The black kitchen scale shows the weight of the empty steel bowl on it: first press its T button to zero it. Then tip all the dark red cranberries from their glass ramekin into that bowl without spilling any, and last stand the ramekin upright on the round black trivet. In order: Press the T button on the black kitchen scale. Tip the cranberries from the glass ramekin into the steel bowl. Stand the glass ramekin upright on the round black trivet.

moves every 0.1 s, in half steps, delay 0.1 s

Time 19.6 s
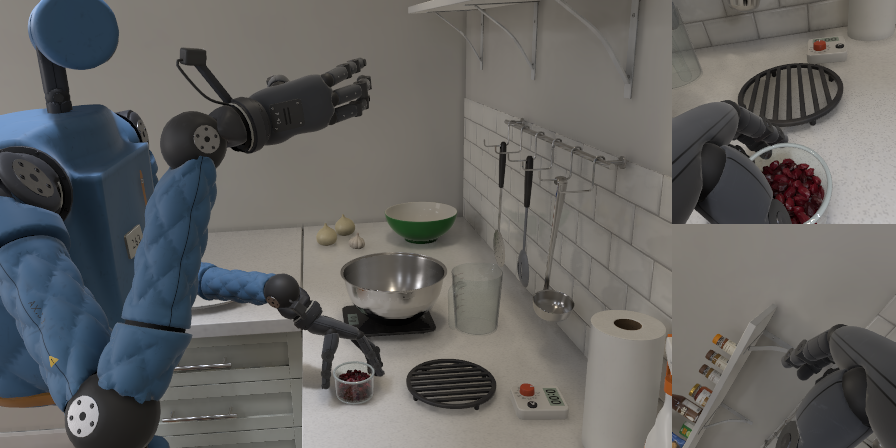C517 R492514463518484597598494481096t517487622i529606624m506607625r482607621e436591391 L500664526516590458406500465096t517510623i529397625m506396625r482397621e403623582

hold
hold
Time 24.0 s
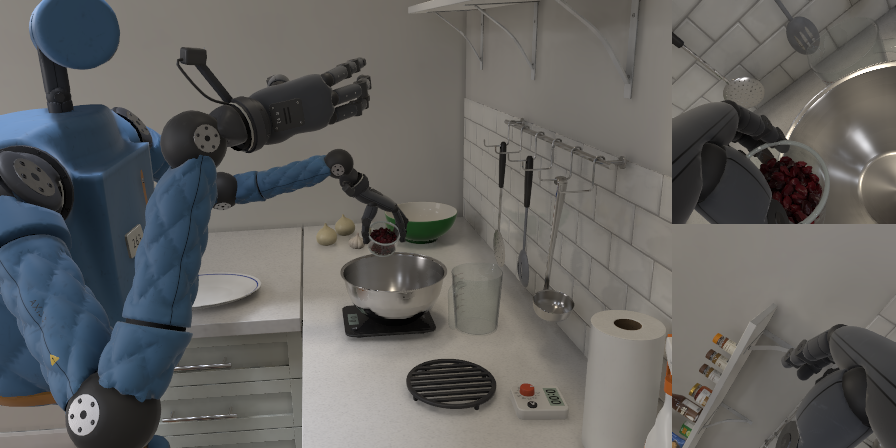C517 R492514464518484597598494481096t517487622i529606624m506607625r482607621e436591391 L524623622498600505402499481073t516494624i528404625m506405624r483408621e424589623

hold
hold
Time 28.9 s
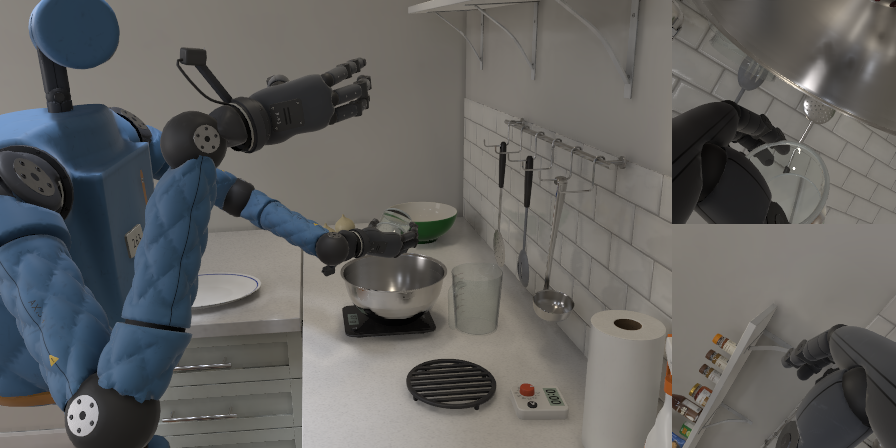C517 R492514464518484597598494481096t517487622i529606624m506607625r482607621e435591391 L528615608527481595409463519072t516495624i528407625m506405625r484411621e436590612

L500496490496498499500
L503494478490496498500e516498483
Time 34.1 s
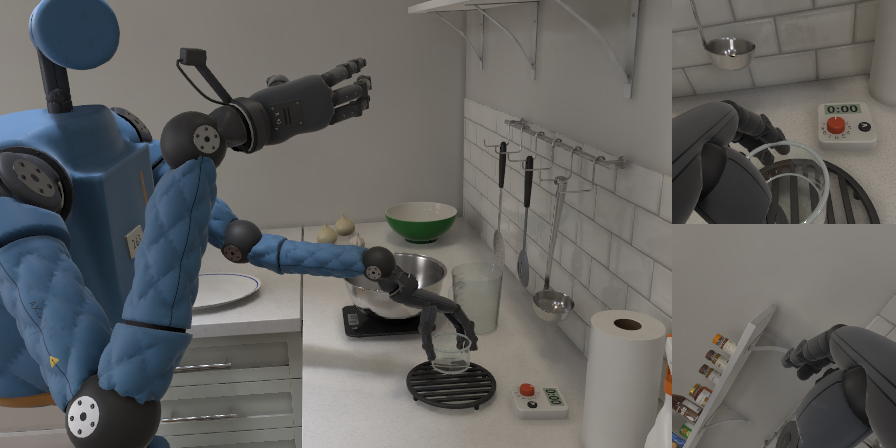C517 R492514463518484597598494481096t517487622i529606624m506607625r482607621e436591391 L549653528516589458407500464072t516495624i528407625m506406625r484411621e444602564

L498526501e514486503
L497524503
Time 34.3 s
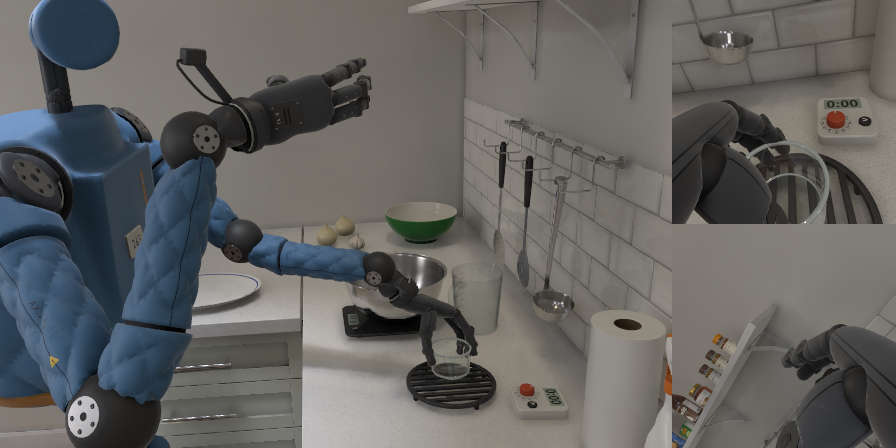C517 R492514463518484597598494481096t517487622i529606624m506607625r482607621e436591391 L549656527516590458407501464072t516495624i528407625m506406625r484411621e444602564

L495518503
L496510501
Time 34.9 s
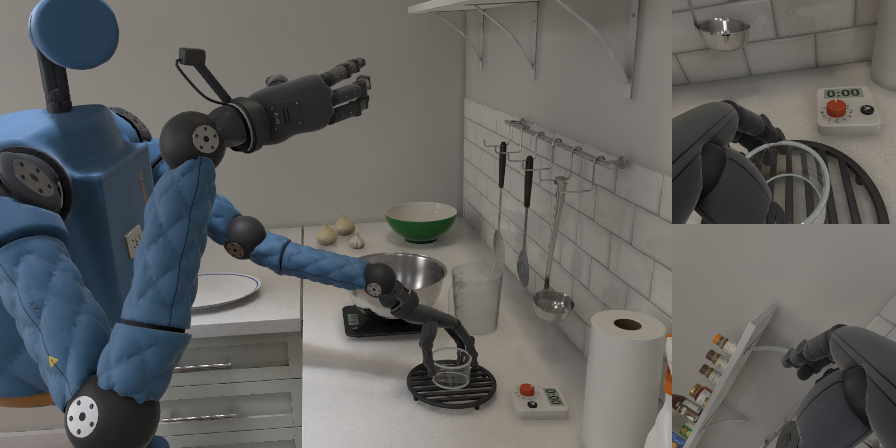C517 R492514463518484597598494481096t517487622i529606624m506607625r482607621e436591391 L549661527517589458407501464072t516495624i528407625m506406625r484411621e446600563

hold
L494504500t502479499i499510501m500508500
Lt501493500i500504500m500503500
Lt500501500i500500501m500499500r500499500
Li500499500m500499500r500498500
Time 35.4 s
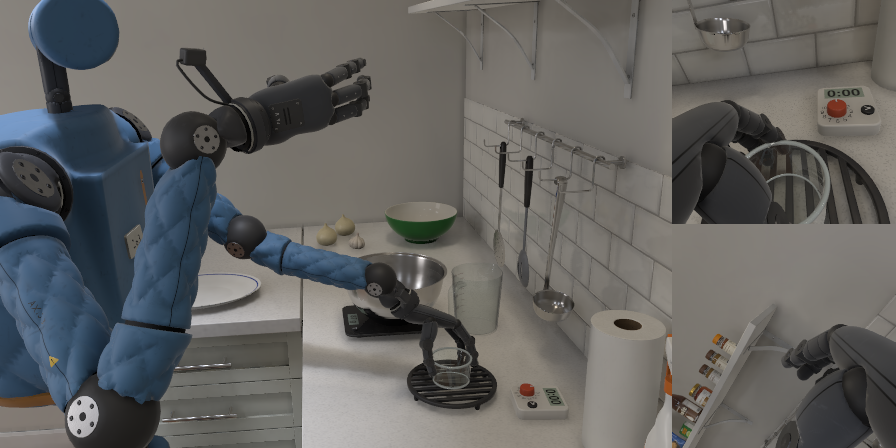C517 R492514463518484597598494481096t517487622i529606624m506607625r482607621e436591391 L549661528516589458407500464073t516495624i528406625m506406625r484411621e446600563

Lt499501500i500499500m500498500r500497500
Lt500501500i500499500m500497500r500497500
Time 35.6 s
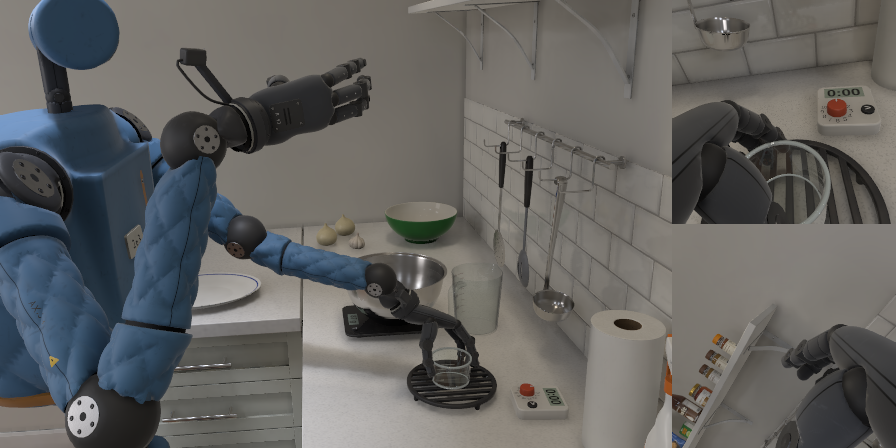C517 R492514463518484597598494481096t517487622i529606624m506607625r482607621e436591391 L549661528516589458407501464077t517498623i528404625m506405625r484410621e446600563

Lt500506500i500495500m500494500r499493500
Lt501512499i501491499m500491500r499491500
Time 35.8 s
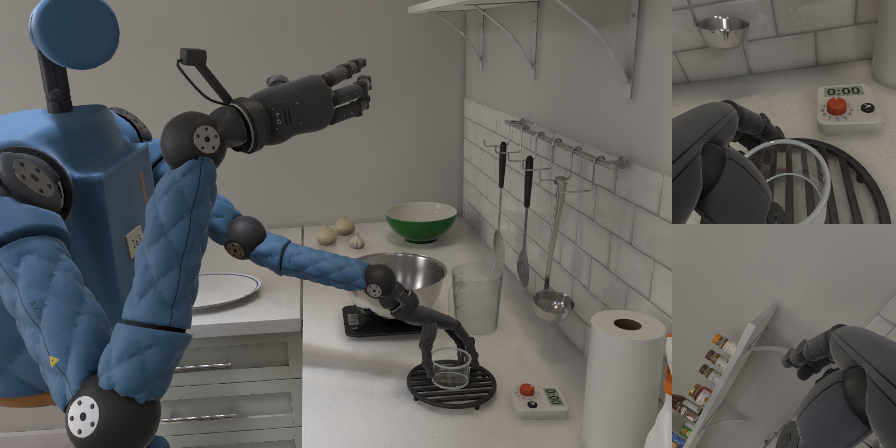C517 R492514463518484597598494481096t517487622i529606624m506607625r482607621e436591391 L549662528516589458407500464079t516498623i528403625m506403625r483408621e446600563

Lm500495500r499491500
Lm500499500
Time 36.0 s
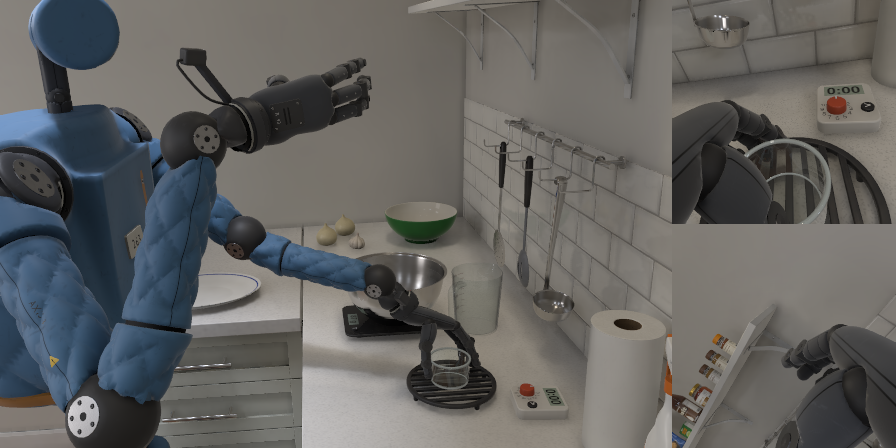C517 R492514463518484597598494481096t517487622i529606624m506607625r482607621e436591391 L549662528516590459407500464090t517504623i529397624m506398625r483403621e446600563

Lt500501500i500502501
Li500503501
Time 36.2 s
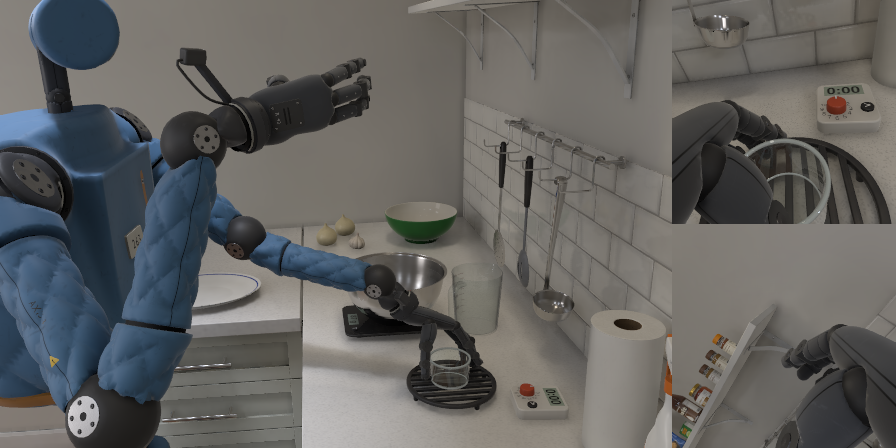C517 R492514463518484597598494481096t517487622i529606624m506607625r482607621e436591391 L549662527516590458407500464096t517510623i529395624m506397625r482398621e446600563

L497494503t500501500i500501500m500498500r500497500
L494484509t500503499i500498499m500496500r500495500
L490470514
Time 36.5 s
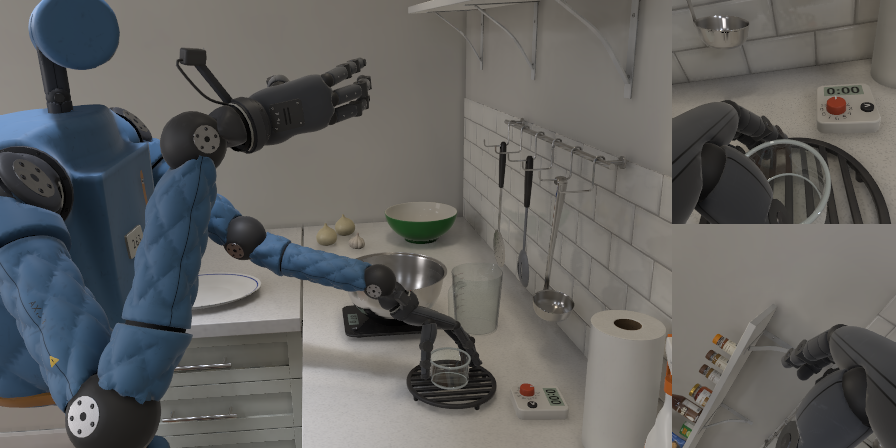C517 R492514463518484597598494481096t517487622i529606624m506607625r482607621e436591391 L549662527516589458407501464096t517510623i529397624m506396625r482397621e446600563

L486446525
L479424536
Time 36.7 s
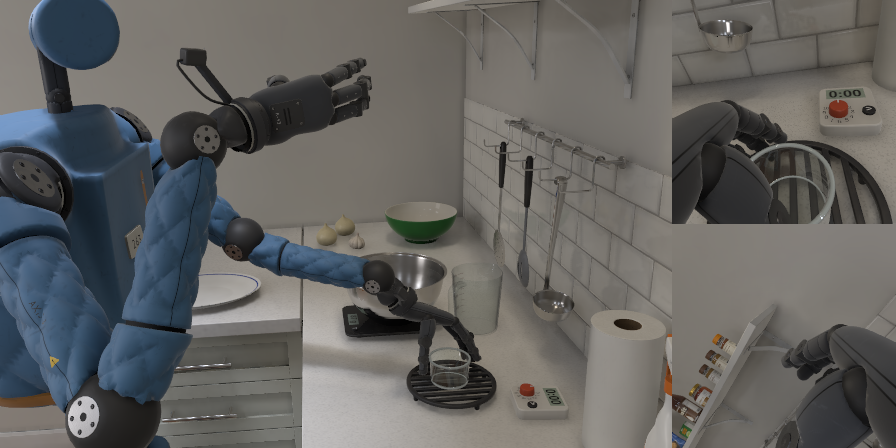C517 R492514463518484597598494481096t517487622i529606624m506607625r482607621e436591391 L548659529517589459407501464096t517512622i529395623m506393625r482393621e444602565

L471412542e479514561
L466408545e488502573
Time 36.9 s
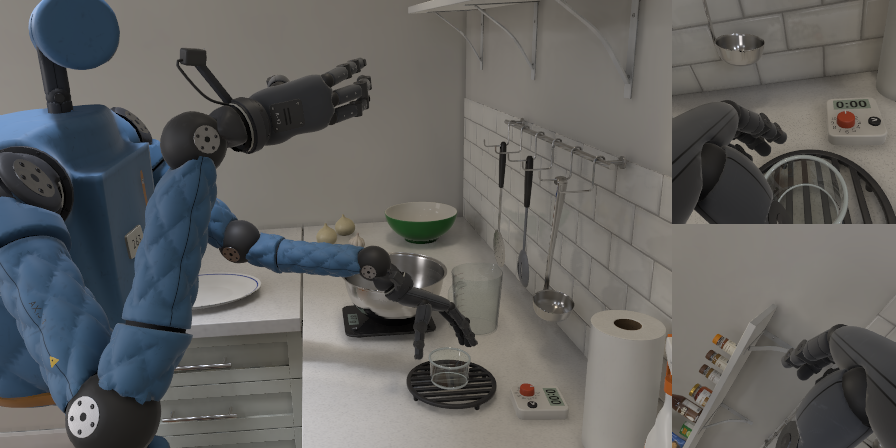C517 R492514463518484597598494481096t517487622i529606624m506607625r482607621e436591391 L546651532517589459407501464096t517513622i529394623m506393625r482393621e441605571

L463412540e489496569
L463422534
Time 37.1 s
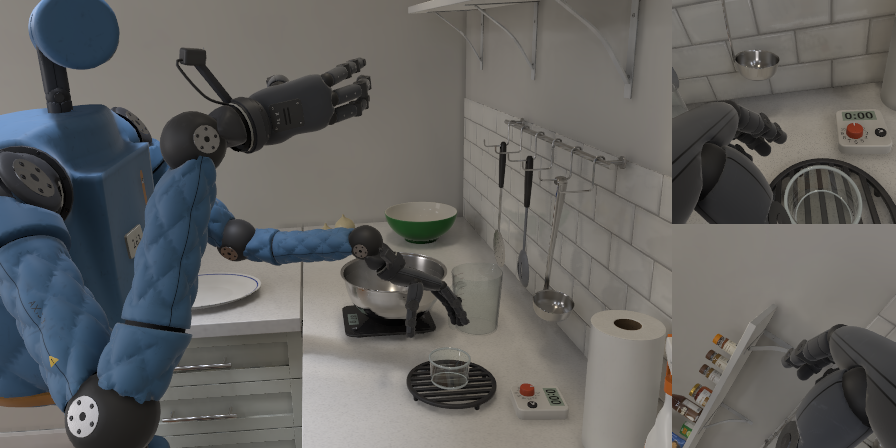C517 R492514463518484597598494481096t517487622i529606624m506607625r482607621e435591391 L543641537517589459407501464096t517513622i529394623m506393625r482393621e439606579

L471442526
L482464516
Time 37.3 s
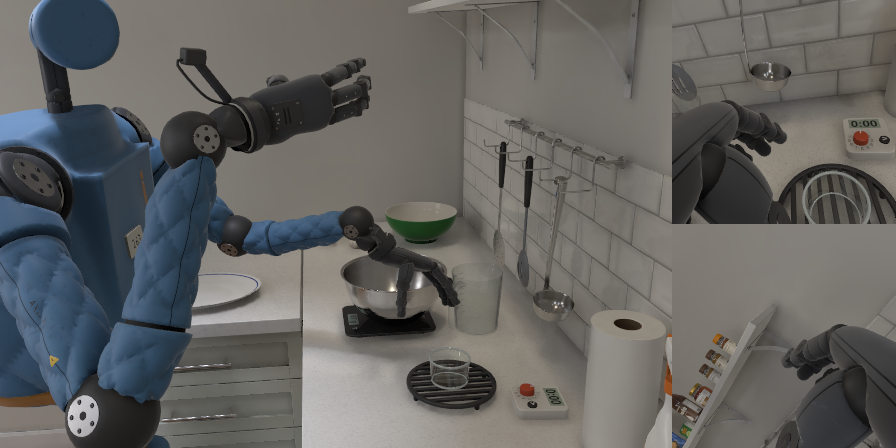C517 R492514464518484597598494481096t517487622i529606624m506607625r482607621e436591391 L539632541517589459407501464096t517513622i529394623m506393625r482393621e437605585

L490484508
L495494503
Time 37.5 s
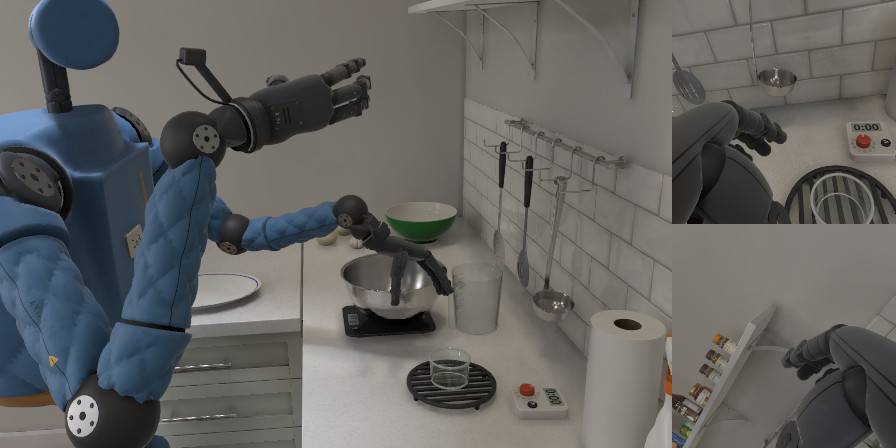C517 R492514464518484597598494481096t517487622i529606624m506607625r482607621e436591391 L537628543517589459407501464096t517513622i529394623m506393625r482393621e436605587

hold
hold
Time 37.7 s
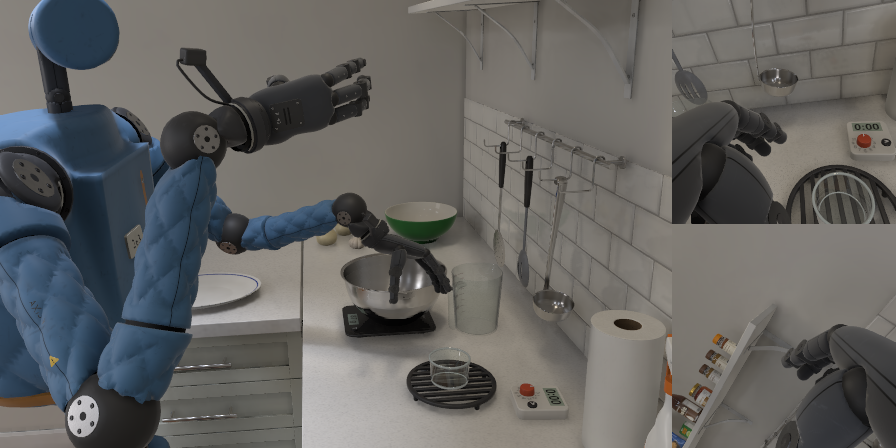C517 R492514464518484597598494481096t517487622i529606624m506607625r482607621e436591391 L536628543516589459407501464096t517513622i529394623m506393625r482393621e436605587

hold
hold
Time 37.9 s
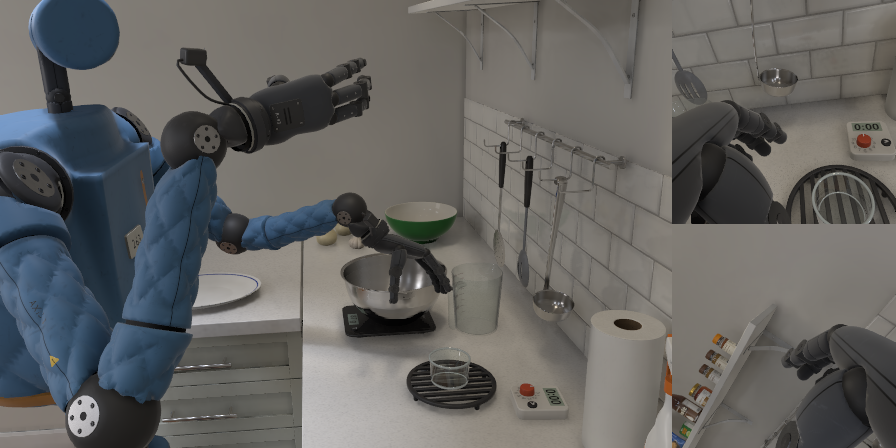C517 R492514464518484597598494481096t517487622i529606624m506607625r482607621e436591391 L536628543516589458407501464096t517513622i529394623m506393625r482393621e436605587

L498498500
hold
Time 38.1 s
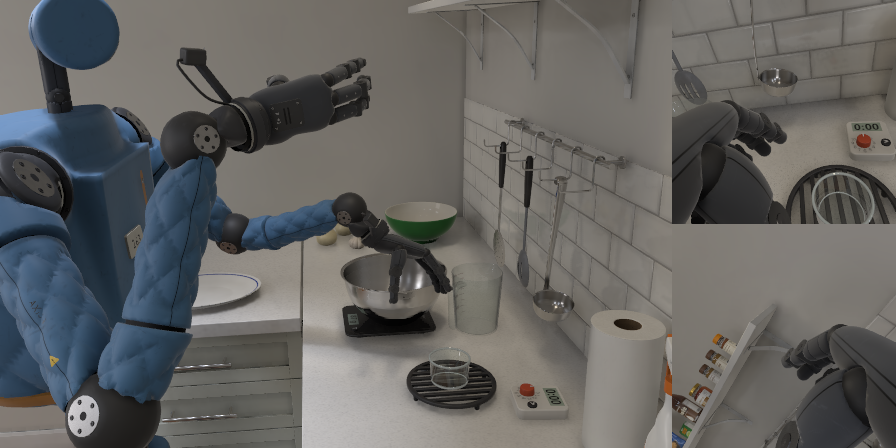C517 R492514464518484597598494481096t517487622i529606624m506607625r482607621e436591391 L536628543516589458407500464096t517513622i529394623m506393625r482393621e436605587

L498498500
hold
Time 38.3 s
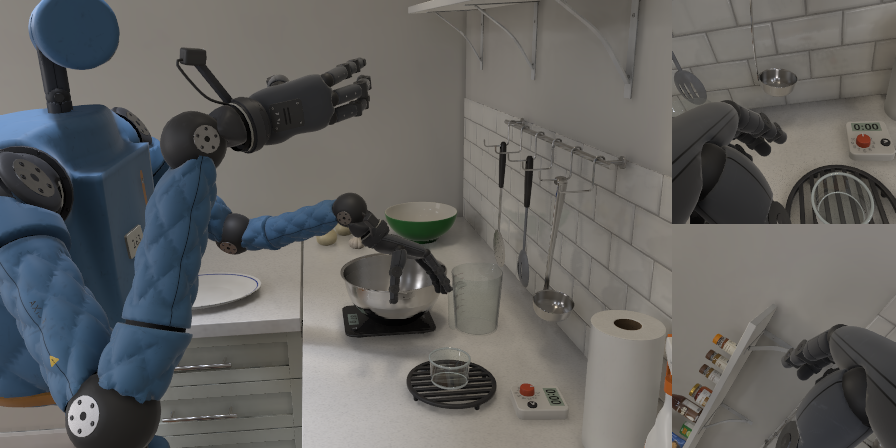C517 R492514464518484597598494481096t517487622i529606624m506607625r482607621e436591391 L536628543516589458407500464096t517513622i529394623m506393625r482393621e436605587

hold
hold
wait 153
done
